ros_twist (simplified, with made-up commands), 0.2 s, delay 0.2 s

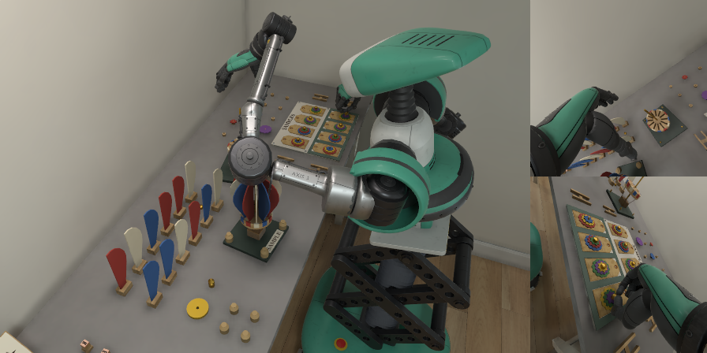R 289 -475 34, 7 -6 -100, 73 69 1, 0, tips 17 37 107, 19 53 108, 7 43 74, -10 40 66, -21 39 60. L 499 -16 343, 0 0 -100, -100 0 0, 96, tips 15 12 123, 21 -106 124, 4 -106 125, -13 -107 122, -28 -104 102. Base. Camera 60 935 975, 27 -69 -68, -93 -37 0

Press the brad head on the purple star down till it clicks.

right_twist: {linear: {x: 0.002, y: -0.001, z: -0.018}, angular: {x: 0.00, y: 0.00, z: 0.00}}
right_gripper: {position: 0.000}
right_thumb: {thumb_x: 0.000, thumb_y: -0.007, thumb_z: -0.004}
right_index: {index_x: 0.000, index_y: 0.000, index_z: 0.000}
right_middle: {middle_x: 0.000, middle_y: 0.000, middle_z: 0.000}
right_ring: {ring_x: 0.000, ring_y: 0.000, ring_z: 0.000}
right_little: {little_x: 0.000, little_y: 0.000, little_z: 0.000}
left_twist: {linear: {x: 0.000, y: 0.000, z: 0.000}, angular: {x: 0.00, y: 0.00, z: 0.00}}
left_gripper: {position: 0.096}
left_thumb: {thumb_x: 0.000, thumb_y: 0.000, thumb_z: 0.000}
left_index: {index_x: 0.000, index_y: 0.000, index_z: 0.000}
left_middle: {middle_x: 0.000, middle_y: 0.000, middle_z: 0.000}
left_ring: {ring_x: 0.000, ring_y: 0.000, ring_z: 0.000}
left_little: {little_x: 0.000, little_y: 0.000, little_z: 0.000}
cmd_vel: {linear: {x: 0.000, y: 0.000}, angular: {z: 0.00}}
